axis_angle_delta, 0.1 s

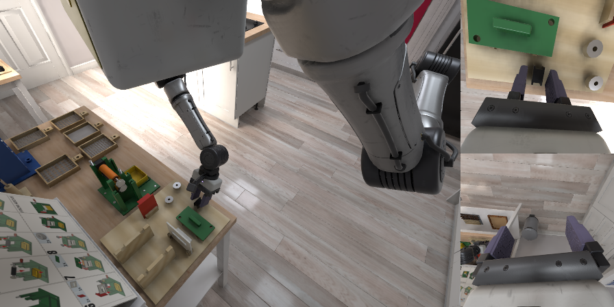R 575 -235 314, 3 7 -100, 52 -85 -4, 94. L 65 21 28, -45 -13 -88, -29 96 0, 34. Base. Camera -111 -393 721, 41 56 -72, 82 -57 3

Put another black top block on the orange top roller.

right position: 0.0 0.0 0.0
left position: 0.1 0.0 0.0; rotation: 0.02 -0.01 1.00 0.5; gripper: 0.0
base: 0.0 0.0 0.0
